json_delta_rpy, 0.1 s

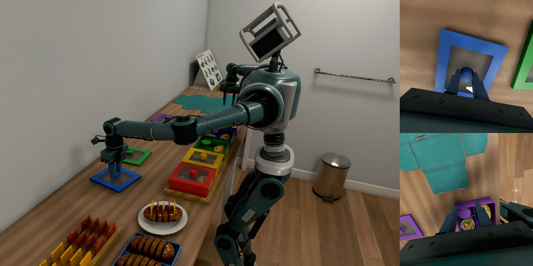R 261 -377 125, 0 1 -100, -100 -1 0, 40. L 564 406 21, 0 0 -100, -20 -98 0, 26. Base. Camera -8 1336 714, 22 -88 -42, -96 -28 8

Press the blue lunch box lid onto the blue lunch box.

{"left": {"position": {"x": -7.5, "y": -9.7, "z": 10.8}, "grip": 0.09}}
